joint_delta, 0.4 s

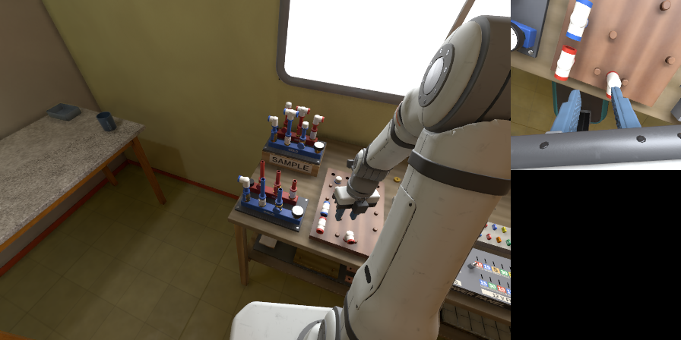R joints 14 19 131 0 30 -24, 428 -93 121, 0 1 -100, 16 -99 -1, 37. Torso joints 574. Base. Camera 3 156 743, 69 5 -72, 8 -100 0

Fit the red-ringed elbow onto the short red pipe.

R552551508491443543500 B500500500
